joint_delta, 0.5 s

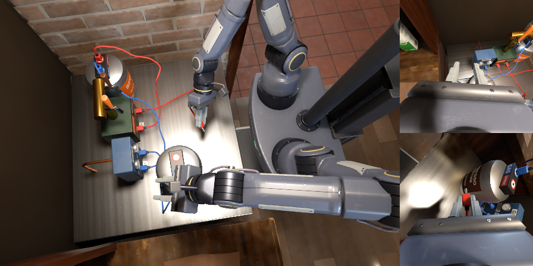R joints -22 29 -21 129 71 33 -19, 378 -39 190, 16 67 -73, 63 50 59, 19. L joints 4 0 10 111 156 -22 3, 520 213 409, 75 -16 -64, -21 -98 0, 34. Torso joints 581. Base. Camera 420 304 1142, -3 -30 -95, -99 13 -1

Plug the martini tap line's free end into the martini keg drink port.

R406427495475380433504481 B500500500
